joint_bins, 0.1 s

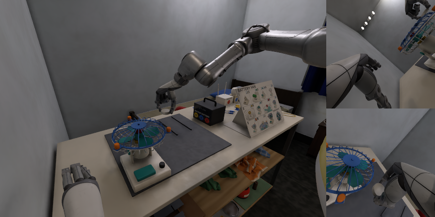R joints 82 66 -95 129 42 -59 87, 606 -158 236, 0 1 -100, 98 21 0, 23, tips 14 24 134, 16 77 135, 7 48 68, -11 47 60. L joints -15 18 -15 125 -14 -17 15, 544 255 157, 81 -3 -59, -56 29 -78, 104, tips 9 10 133, 25 -112 135, 7 -113 135, -11 -113 131. Torso joints 762. Base. Camera 210 315 507, 60 -70 -39, -76 -65 -1

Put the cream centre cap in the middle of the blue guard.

131 118 131 125 132 122 131 18 128 128 128 128 128 128 128 128 128 128 128 128 128 128 128 128 128 128 128 255 128 128 128 128 128 128 128 128 128 128 128 128 128 128 128 128
